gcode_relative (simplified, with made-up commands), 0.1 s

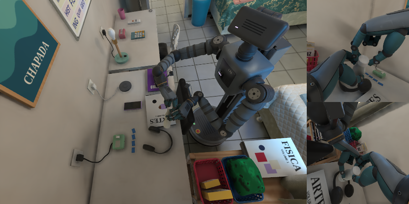R 463 42 981, 29 43 -86, -48 84 26, 24, tips 15 28 124, 24 68 125, 6 65 125, -10 42 56, -22 41 51. L 476 65 935, 89 -10 -44, -35 -77 -53, 34, tips 15 -23 124, 24 -70 125, 6 -73 125, -10 -43 56, -22 -42 51. Camera 578 407 1739, -4 -50 -87, -95 29 -12

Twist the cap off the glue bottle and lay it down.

T1 G91 G1 X0.0 Y0.0 Z0.0 A-3.5 B-4.1 C8.6 S8.8
T1 M100 (thumb) 0.0 -4.0 1.0
T1 M100 (index) 0.0 2.0 0.0
T1 M100 (middle) 0.0 2.0 0.0
T2 G91 G1 X0.0 Y-0.5 Z0.0 A0.0 B0.0 C0.0 S19.5
